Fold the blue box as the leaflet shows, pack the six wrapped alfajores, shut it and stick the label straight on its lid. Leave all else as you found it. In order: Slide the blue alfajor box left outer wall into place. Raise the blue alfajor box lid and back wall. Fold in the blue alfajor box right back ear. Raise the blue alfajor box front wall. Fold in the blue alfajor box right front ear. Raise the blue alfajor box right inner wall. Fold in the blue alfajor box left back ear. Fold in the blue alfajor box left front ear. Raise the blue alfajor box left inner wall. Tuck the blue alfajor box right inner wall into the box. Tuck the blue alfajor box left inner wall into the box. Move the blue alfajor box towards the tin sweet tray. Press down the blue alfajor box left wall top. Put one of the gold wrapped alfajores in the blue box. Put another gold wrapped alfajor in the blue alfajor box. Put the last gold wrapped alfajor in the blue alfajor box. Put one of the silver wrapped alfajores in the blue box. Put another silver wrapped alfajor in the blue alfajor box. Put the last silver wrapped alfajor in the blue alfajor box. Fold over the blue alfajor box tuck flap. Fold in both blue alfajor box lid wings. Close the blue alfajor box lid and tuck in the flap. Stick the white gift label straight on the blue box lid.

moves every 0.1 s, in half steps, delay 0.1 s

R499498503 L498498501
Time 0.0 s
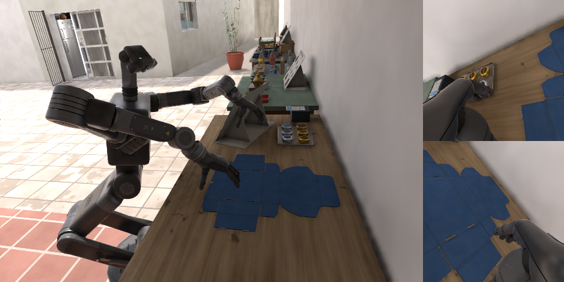C525 R496632445500600500598500518096t515488623i521606624m504606625r487607622l472604602e408547415 L537624555500600500402500482096t515512623i521394624m504394625r487393622l472396602e476601617

Lt507496501i500497499m500499500
R498498501 Lt537474501i501491496m500491499r500496499
Lt557443487i503475486m500478495r498487495l497496497
Lt549419467i505470479m500462483r496472485l494491493
Lt509413453i505473478m500465479r496470480l490484486
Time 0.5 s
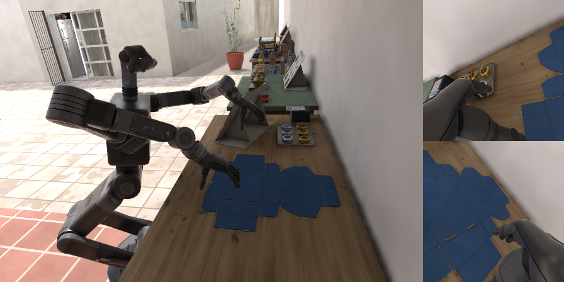C525 R496632445500600500598500518096t515488623i521606624m504606625r487607622l472604602e408547415 L537624555500600500402500482088t553487623i522384620m504383624r487388620l471395602e476601617

Lt485440464l491484485
Li501495495l495492492
Lt488491496i500497497m501500500l498498497
Lt494502506i501506505m500526518r500511509l499502501
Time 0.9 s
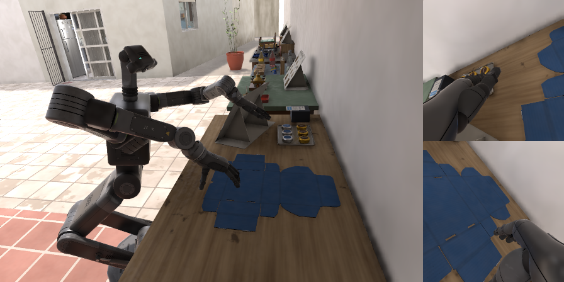C525 R496632445500600500598500518096t515488623i521606624m504606625r487607622l472604602e408547415 L537624555500600500402500482031t563401577i527361602m504348604r483358601l462380590e476601617

Lt491511513i502516512m501583517r503557521l502526514
Lt484517516i502525517m501606475r506597494l511566504
Lt479519514i502519511m501575444r506586451l516576471
Lt483509504m501528450r504543440l511548450
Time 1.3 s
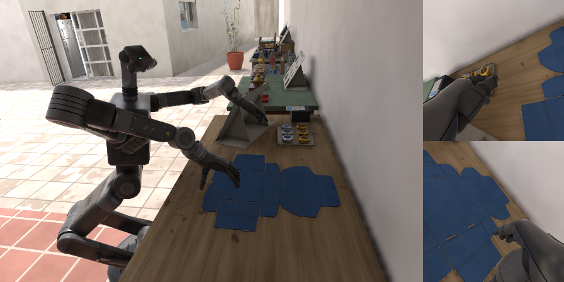C525 R496632445500600500598500518096t515488623i521606624m504606625r487607622l472604602e408547415 L537624555500600500402500482000t550409589i528377614m505433618r487420620l467415606e476601617

Lt490506501i500506503m500503480r501507464l507514464
Lm500500493l503500487
Lt500504501m500499495r500499497l501499495
Rt507504501i500503499m500501500 Lt500502500l500500498
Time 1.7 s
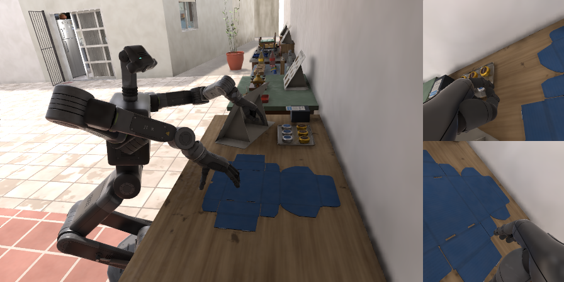C525 R496632445500600500598500518096t515488623i521606624m504606625r487607622l472604602e408547415 L537624555500600500402500482000t533420594i529389621m505460568r490463560l478464559e476601617

Rt537527501i501509496m500509499r500504499 Lt500501500m500500498l500500498
Rt558557487i503525486m500522495r499513495l497504497 Ll500500498
Rt549581466i505530479m500538483r497528485l494509493 Ll500499499
Rt509586453i504527478m500535479r496530480l490516486 Ll500499499
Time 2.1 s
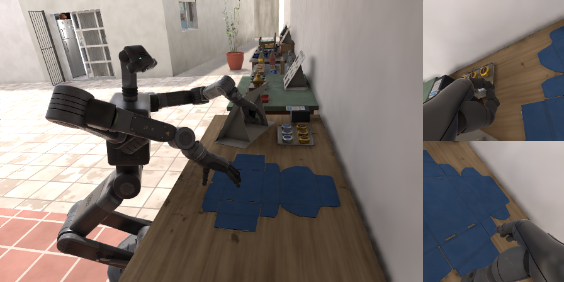C525 R496632445500600500598500518088t554513623i522616620m504617624r487612620l471605602e408547415 L537624555500600500402500482000t533422594i529390621m505460564r490462559l478463555e476601617

Rt485560464r496521484l491516485
Ri501505495l495508492
Rt488510495i501502497m501500500r499502498l498502497
Rt494498506i502494505m501470520r501488510l499498501
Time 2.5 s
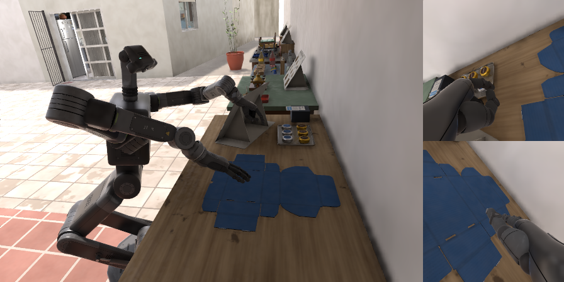C525 R496632445500600500598500518031t563599576i526639602m504652604r483642600l462620590e408547415 L537624555500600500402500482000t533422594i529390621m505460564r490462559l478462554e476601617

Rt491489513i502484512m501415515r503444521l502474513
Rt484482516i503482513m501395473r506404495l511434504
Rt477481512i502481510m501426443r507413453l516424471
Rt484487508i501489504r501456440l511452450
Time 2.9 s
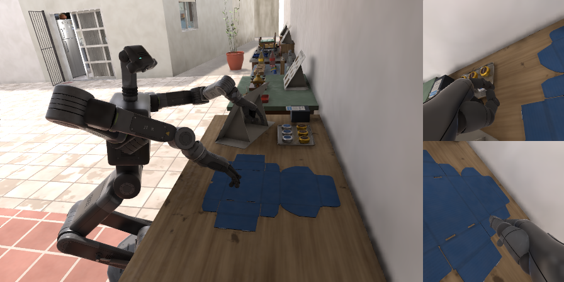C525 R496632445500600500598500518000t550591589i528621617m505565616r489582620l467585606e408547415 L537624555500600500402500482000t533422594i529390621m505460564r490462559l478462554e476601617

Rt492494502i500494501l507486464
Rt499497501i500497500m500500493r501501488
Rt499499499i500501499m500501495l501500497
Rr500500498 B497498498
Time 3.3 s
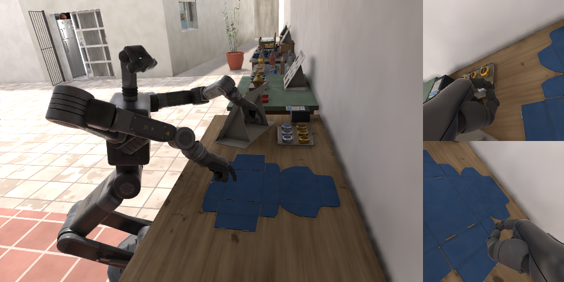C525 R496632445500600500598500518000t534579595i529608622m506539568r490537560l478536559e408547415 L537624555500600500402500482000t533422594i529390621m505460564r490462559l478462554e476601617

Rt500500499 B491494492
Rt500500499l500500498 B481487484
B471481477
B462475470
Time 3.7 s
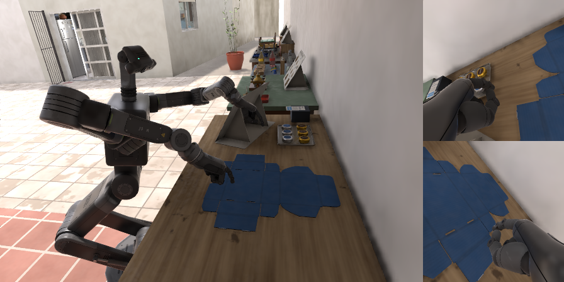C525 R492632440499600500599501516000t533578594i529610621m506540564r490537559l478536556e402547412 L535624550499600500401499484000t533422594i529390621m505460564r490462559l478462554e475601612

Rl500501499 B455472464
B449468459
B444465456
B442464453
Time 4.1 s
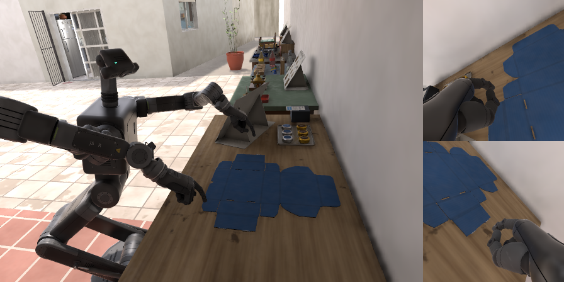C525 R466632416500600500600500506000t533578594i529610621m506540564r490537558l478537555e374547398 L519624521500600500400500494000t533422594i529390621m505460564r490462559l478462554e467601590

B442464453
B444465455
B446467457
B450469460
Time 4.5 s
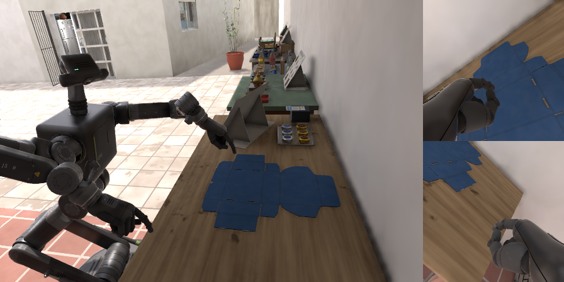C525 R428632389500600500600500492000t533578594i529610621m506540564r490537558l478537555e336547383 L495623486500600500400500508000t533422594i529390621m505460564r490462559l478462554e453601561

L498496504 B458473466
B466478472
B475484479
B485490487
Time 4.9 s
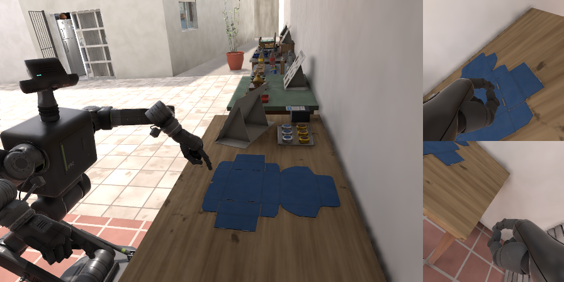C525 R396632373500600500598500482000t533578594i529610621m506540564r490537558l478537555e304547376 L473623462500600500402500518000t533422594i529390621m505460564r490462559l478462554e439601541

hold
hold
hold
hold
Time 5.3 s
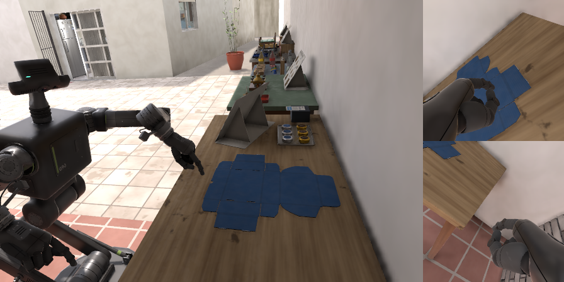C525 R390632370500600500598500480000t533578594i529610621m506540564r490537558l478537555e298547375 L469624457500600500402500520000t533422594i529390621m505460564r490462559l478462554e436601537

hold
hold
hold
hold
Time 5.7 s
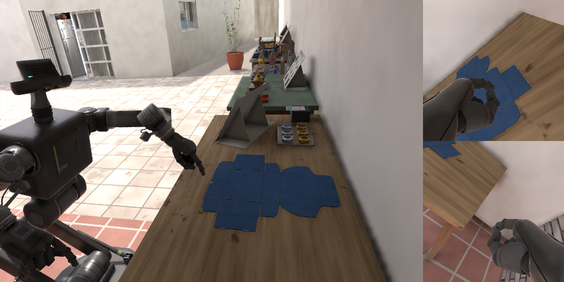C525 R390632369500600500598500480000t533578594i529610621m506540564r490537558l478537555e297547375 L469624457500600500402500520000t533422594i529390621m505460564r490462559l478462554e436601537

hold
R500504503e492522491 L498506501e500532487
R498518501e485556482 L500520500e498582470
R501530502e480578480 L499532498e497620453
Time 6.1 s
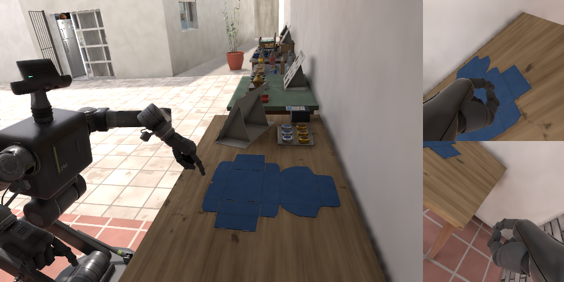C525 R390632370500600500598500480000t533578594i529610621m506540564r490537558l478537555e297548374 L469624457500600500402500520000t533422594i529390621m505460564r490462559l478462554e436603536

R501526502e483572489 L500528500e493616448
R500510503e483548496 L498510504e486588449
Re489522499 L497496505e486546465
R495494504
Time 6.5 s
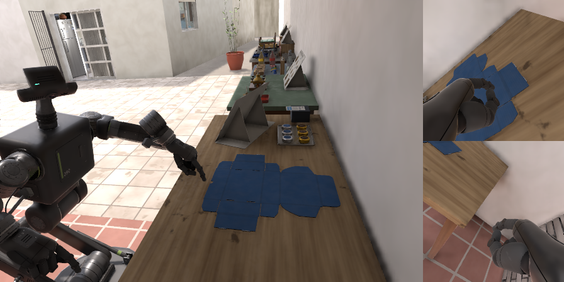C525 R391637369500600500598500480000t533578594i529610621m506540564r490537558l478537555e294561371 L470629457499600500402499520000t533422594i529390621m505460564r490462559l478462554e435624527

hold
hold
hold
E507499
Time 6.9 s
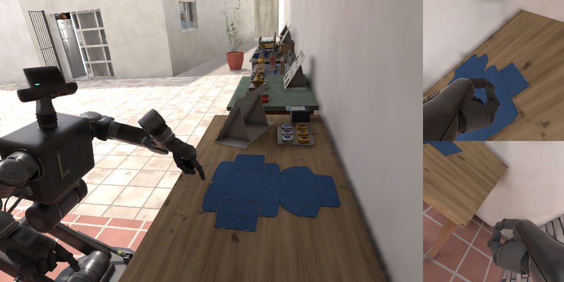C525 R390637370500600500598500480000t533578594i529610621m506540564r490537558l478537555e293561371 L469629457500600500402500520000t533422594i529390621m505460564r490462559l478462554e434626525

E529495
E560489
E585484
E592483
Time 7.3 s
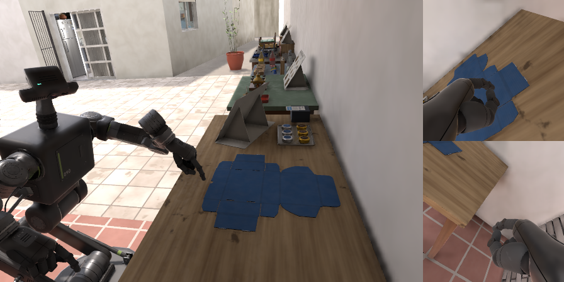C525 R390637370500600500598500480000t533578594i529610621m506540564r490537558l478537555e293561371 L469629457500600500402500520000t533422594i529390621m505460564r490462559l478462554e434626525

L499498503 E575486
hold
hold
hold
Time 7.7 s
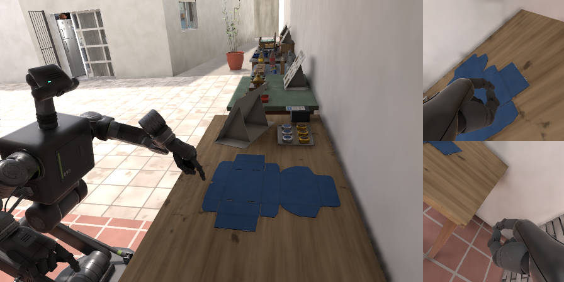C525 R390637370500600500598500480000t533578594i529610621m506540564r490537558l478537555e293561371 L469629457500600500402500520000t533422594i529390621m505460564r490462559l478462554e434626525

hold
hold
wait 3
R502498500
R507498496500500498500
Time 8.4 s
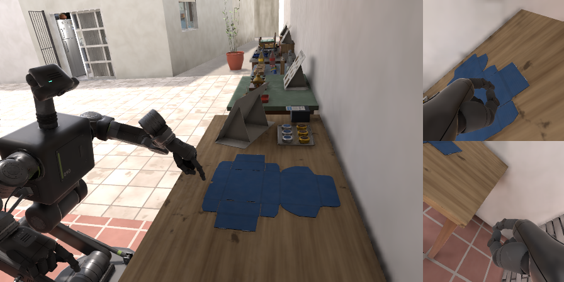C525 R390637370500600500598500480000t533578594i529610621m506540564r490537558l478537555e293561371 L469629457500600500402500520000t533422594i529390621m505460564r490462559l478462554e434626525

R515500492501500496500e504520484
R520500491500500494500e505530478
R527500485502500493500e509536471
R534500481502500491500e514540467
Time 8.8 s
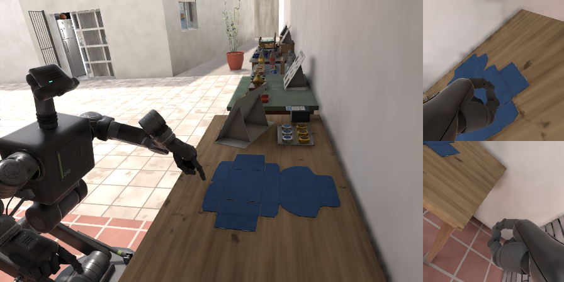C525 R394637368503600501598498480000t533578594i529610621m506540564r490537558l478537555e294564369 L469629457500600500402500520000t533422594i529390621m505460564r490462559l478462554e434626525

R542502479501500489500e520548464
R550504477501500489500e525556461
R557506473503500489500e530562457
R563508474503500487500e539568457
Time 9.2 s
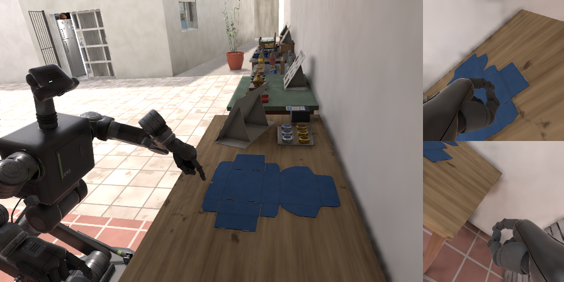C525 R403638363509600502598492480000t533578594i529610621m506540564r490537558l478537555e298573362 L469629457500600500402500520000t533422594i529390621m505460564r490462559l478462554e434626525

R570512476503502487500e547572457
R577514478503502487500e554578460
R586516482503502487500e567582462
R594518486503500489500e574582467
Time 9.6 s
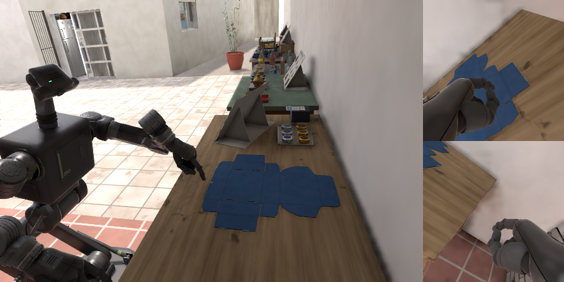C525 R418641358517598505596484479000t533578594i529610621m506540564r490537558l478537555e306587353 L469629457500600500402500520000t533422594i529390621m505460564r490462559l478462554e434626526

R597520494503500489500
R603520501503502489500
R608520512503502489500
R615522522504500491500e607570498
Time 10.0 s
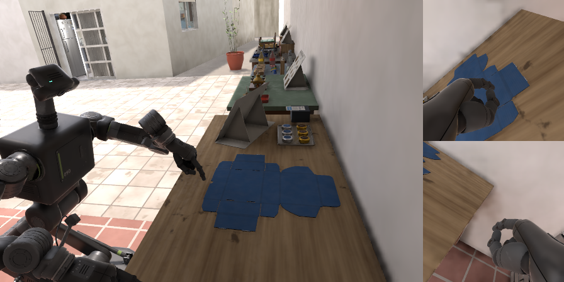C525 R438646357524597508595478478000t533578594i529610621m506540564r490537558l478537555e322603348 L469629457500600500402500520000t533422594i529390621m505460564r490462559l478462554e434626526

R618520532502500493500e614564508
R619516544500500494500e618556517
R618516557
R616514567499498496500
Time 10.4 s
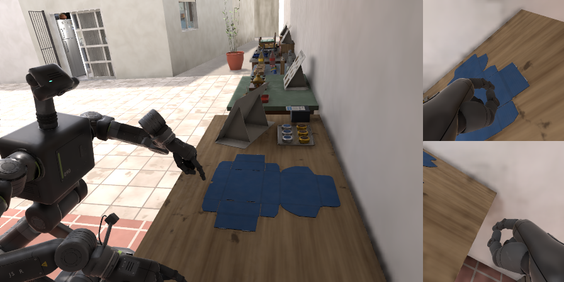C525 R461650363528596511594475478000t533578594i529610621m506540564r490537558l478537555e344616349 L469629457500600500402500520000t533422594i529390621m505460564r490462559l478462554e434626526

R612508577497498497500
R608502584497498497500
R602496594495498497500
R595494598493496498500
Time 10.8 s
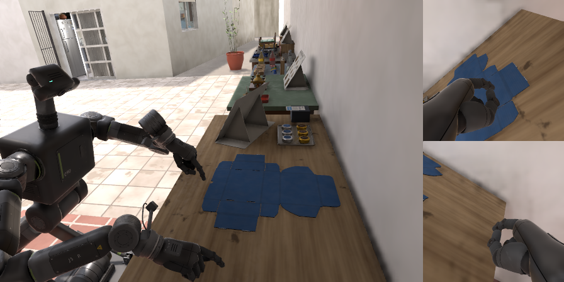C525 R483652378528595510594474479000t533578594i529610621m506540564r490537558l478537555e368625358 L469629457500600500402500520000t533422594i529390621m505460564r490462559l478462554e434626526

R586490602493496498500
R578486604491496498500
R570482606491496498500
R559482603491496498500
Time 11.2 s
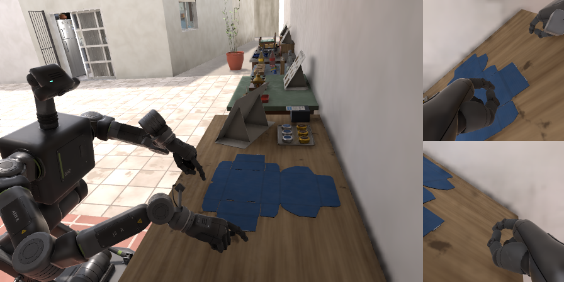C525 R500651397529596507595473483000t533578594i529610621m506540564r490537558l478537555e387626372 L469629457500600500402500520000t533422594i529390621m505460564r490462559l478462554e434626525

R549480597491496498500
R541478589491498498500
R536478584491498498500
R527480576491498498500
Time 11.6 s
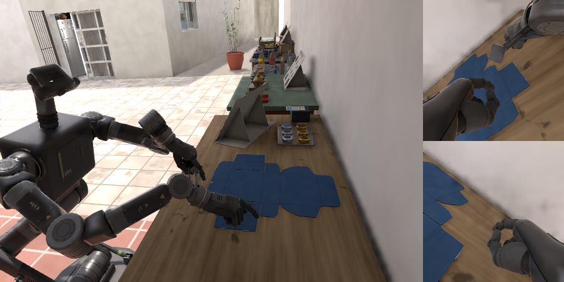C525 R510648415529596502595471487000t533578594i529610621m506540564r490537558l478537555e400624385 L469629457500600500402500520000t533422594i529390621m505460564r490462559l478462554e434626525

R521482567493498498500
R516482556493498498500
R511486543495498497500
R506490532
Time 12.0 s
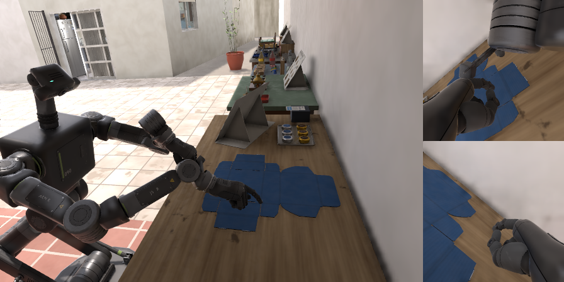C525 R514645427530595498595470490000t533578594i529610621m506540564r490537558l478537555e406621396 L469629457500600500402500520000t533422594i529390621m505460564r490462559l478462554e434626525

R503492518498500499500
hold
hold
hold
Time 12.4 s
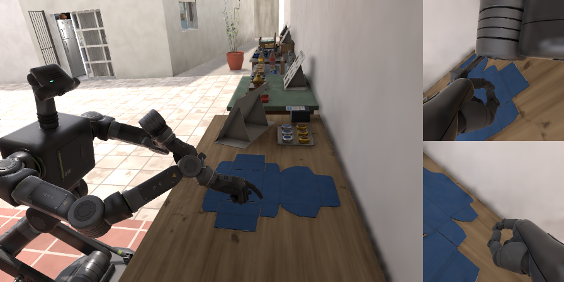C525 R515644430531595497595469490000t533578594i529610621m506540564r490537558l478537555e408621399 L469629457500600500402500520000t533422594i529390621m505460564r490462559l478462554e434626525

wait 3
R496496501
hold
R496496501
hold
hold
L500498502
L512502507
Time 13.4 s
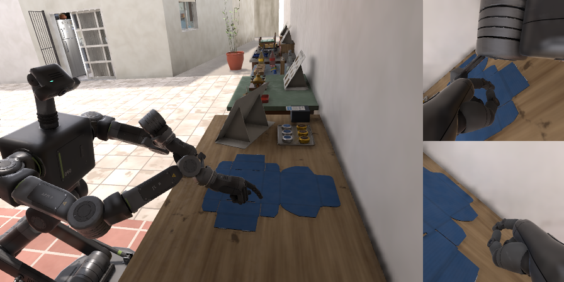C525 R515644430531595497595469490000t533578594i529610621m506540564r490537558l478537555e407621399 L469629457500600500402500520000t533422594i529390621m505460564r490462559l478462554e434626525

L535510516500502500500
L566522531500504498500e506498540
L593532551498504499500e509494560
L620538575497504495500e507492575
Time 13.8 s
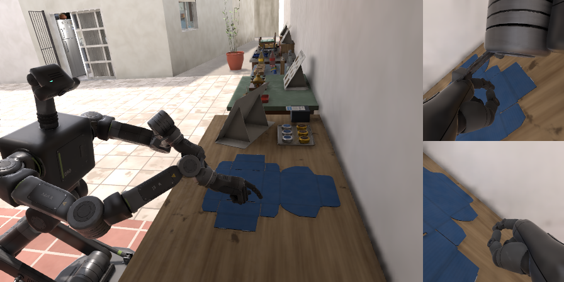C525 R515644430531595497595469490000t533578594i529610621m506540564r490537558l478537555e407621399 L478632461500600500402500522000t533422594i529390621m505460564r490462559l478462554e434626529

L640542603494502493500e503492586
L651540631493498487500e499490595
L654538661492496484500e495488600
L650530685493492479500e488486600
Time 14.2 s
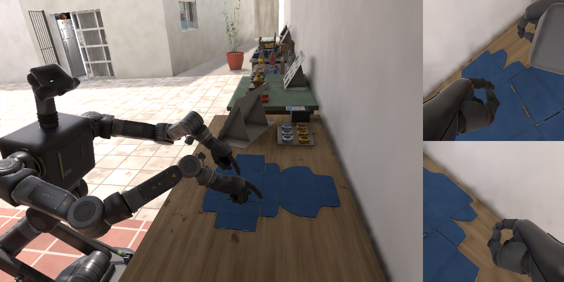C525 R515644430531595497595469490000t533578594i529610621m506540564r490537558l478537555e407621399 L505640481505600497403505522000t533422594i529390621m505460564r490462559l478462554e435624544

L635522699494490477500e483486595
L613512702496488474500e481488587
L590504692497486474500e480488575
L565494667500486475500e480490561
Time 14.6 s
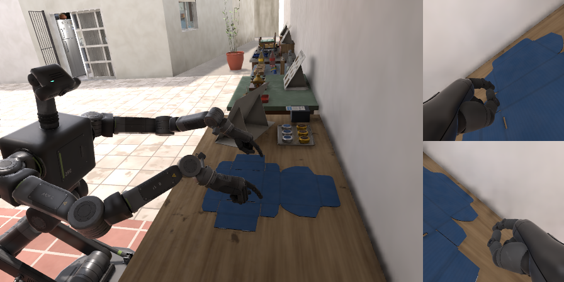C525 R515644431531595497595469490000t533578594i529610621m506540564r490537558l478537555e407621398 L531645519519598495403520516000t533422594i529390621m505460564r490462559l478462554e433621563

L541492630501488481500e484492543
L521494581503492487500e489496523
L509494537e496498507
hold
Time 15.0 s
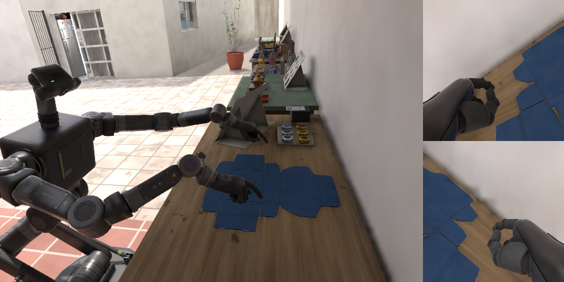C525 R515643431531595497595469490000t533578594i529610621m506540564r490537558l478537555e408621398 L540644542530595497405530509000t533422594i529390621m505460564r490462559l478462554e429619572

hold
hold
L496496499
R498512499 L497512497
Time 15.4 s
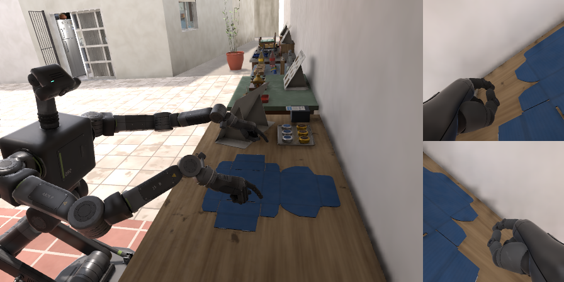C525 R515644431531595497595469490000t533578594i529610621m506540564r490537558l478537555e408621398 L540644542531595497405531509000t533422594i529390621m505460564r490462559l478462554e429619573

R500546498500498502500 L499546494
R501576496 L502574491499502502500
R503584495 L502582493
R501572496 L502568493
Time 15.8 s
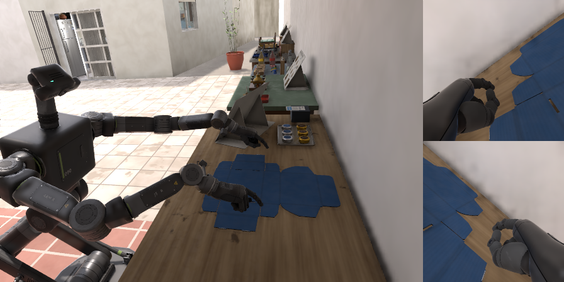C525 R515653430530595497595470491000t533578594i529610621m506540564r490537558l478537555e407624399 L540654541530595497405530509000t533422594i529390621m505460564r490462559l478462554e429622572

R500558498500500500500 L499556496
R496546499 L496546499
R496538501e498510509 L496538499
R494534500 L493532498
